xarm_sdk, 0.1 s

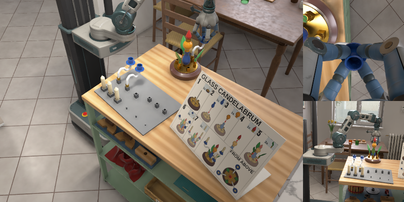R 592 259 154, 0 1 -100, 72 70 1, 21, tips 0 -20 155, 21 0 156, 0 20 156, -20 0 155. Base. Camera 1266 -898 1042, -47 51 -72, 74 67 0
arm.set_servo_cartesian([592.2, 258.9, 153.7, 179.6, -0.1, 134.3])
arm.set_gripper_position(112)
arm.move_thumb(0.0, -19.8, 154.7)
arm.move_index(20.7, 0.0, 155.9)
arm.move_middle(0.0, 20.4, 155.9)
arm.move_ring(-19.6, 0.0, 155.2)
base.move(0.0, 0.0, 0.0)

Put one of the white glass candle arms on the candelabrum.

arm.set_servo_cartesian([592.3, 257.7, 151.7, 179.9, -0.1, 134.3])
arm.set_gripper_position(35)
arm.move_thumb(0.0, 3.4, 140.6)
arm.move_index(-20.3, 0.0, 124.9)
arm.move_middle(0.0, -20.3, 124.1)
arm.move_ring(18.4, 0.0, 127.1)
